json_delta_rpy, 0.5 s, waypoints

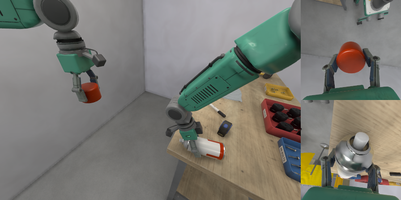R 432 -142 924, -8 -49 -87, 99 -16 0, 67. L 422 271 1163, 0 0 -100, -100 0 0, 63. Base. Camera 131 16 1368, 80 12 -59, 15 -99 0

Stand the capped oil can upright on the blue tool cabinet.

{"right": {"position": {"x": 1.2, "y": 0.3, "z": 25.2}, "rotation": {"roll": 4.3, "pitch": -0.6, "yaw": -0.5}, "grip": 0.39}, "left": {"position": {"x": -0.4, "y": -0.3, "z": 0.0}, "grip": 0.52}}
